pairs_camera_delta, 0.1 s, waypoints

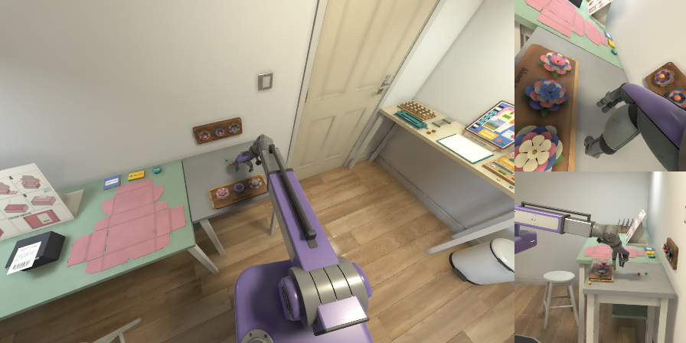R -77 -11 982, 0 64 77, -99 -12 10, 58, tips 15 12 122, 24 87 123, 6 83 123, -9 32 78, -18 32 70. Base. Camera 816, 0 -64 -77

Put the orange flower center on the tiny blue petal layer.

position x=-84 y=-59 z=+60 rotation rx=+0.4 ry=+0.9 rz=+1.1 grip=-27 thumb thumb_x=+0 thumb_y=+12 thumb_z=+0 index index_x=+0 index_y=-17 index_z=+0 middle middle_x=+0 middle_y=-15 middle_z=+0 ring ring_x=+0 ring_y=+0 ring_z=-1 little little_x=+1 little_y=+0 little_z=+0 | base forward=+0 left=-1 turn_left=+0.0
